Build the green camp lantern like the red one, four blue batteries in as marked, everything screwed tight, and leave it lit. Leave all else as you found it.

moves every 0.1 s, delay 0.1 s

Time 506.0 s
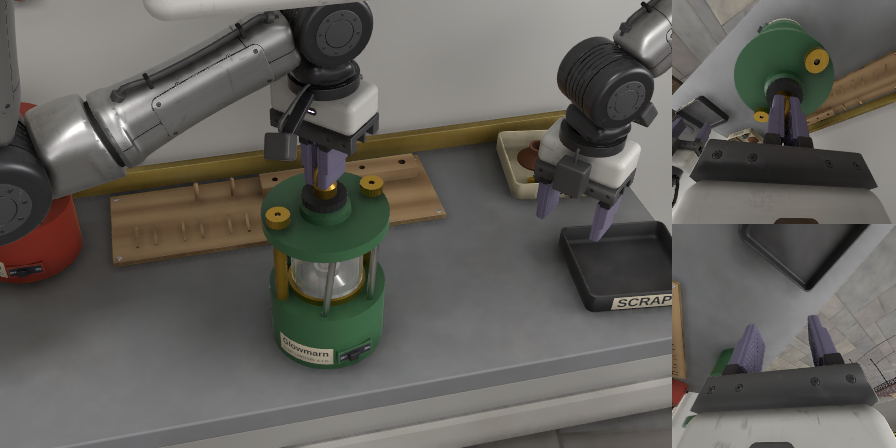C540 R566665447500600500579500439055e624565467 L495639435500600500429500570005e419610408

L500501501501557500500
L500502500501557500500
L500502500501557500500
L500502500501557500500
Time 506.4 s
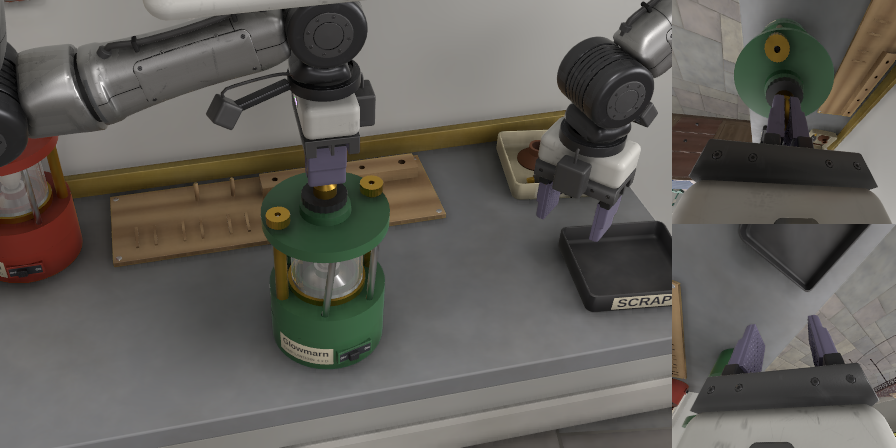C540 R566665447500600500579500439055e624565467 L495639435500600500504500600005e414603427

L500502500500557500500
L500503501500557500500
L500503501500557500500
L500503501500557500500
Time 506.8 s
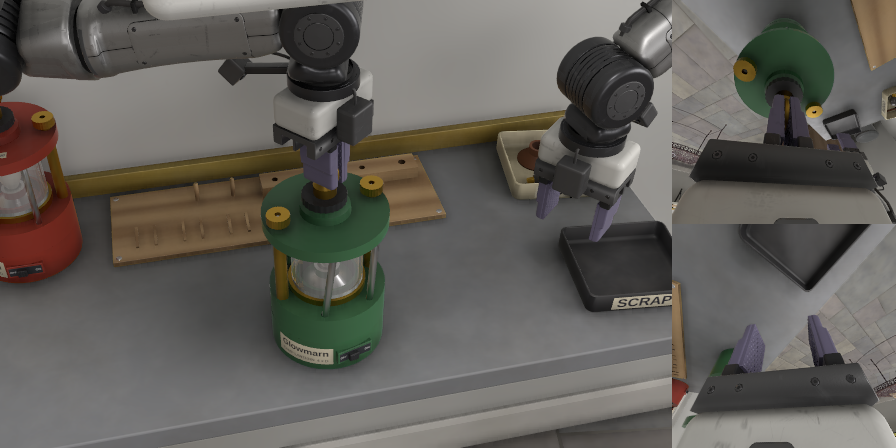C540 R566665447500600500579500439055e624565467 L494639435500600500576500565005e413594444

L500503501500556500500
L500504501500556500500
L500504501500557500500
L500504501500557500500
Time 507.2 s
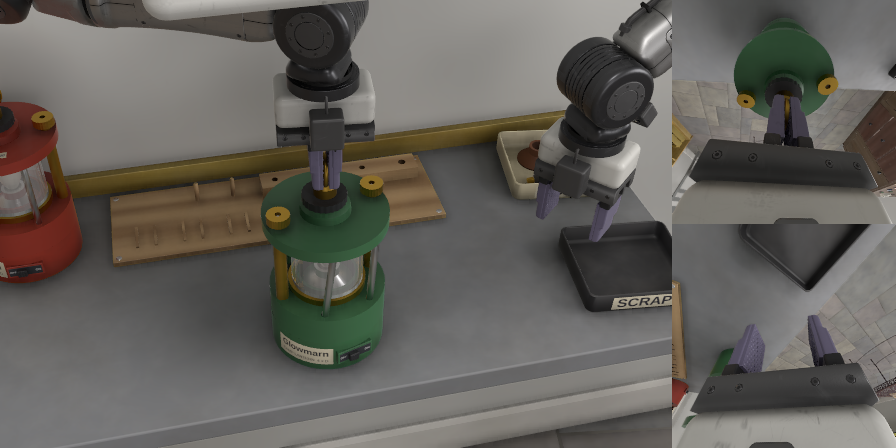C540 R566665447500600500579500439055e624565467 L494639435500600500599500488005e417582459

L500505501500557500500
L500505501500557500500
L500505501500557500500
L500505501500556500500e525470524
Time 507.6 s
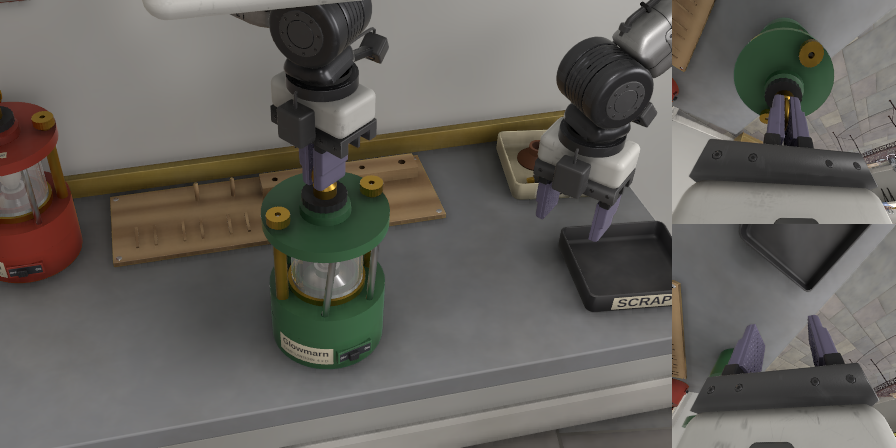C540 R566665447500600500579500439055e624565467 L494639435500600500558500419005e426568472

L500506501500555500500e527471521
L500506501500548500500e526474517
L500506501500540500500e523479512
L500506501500529500500
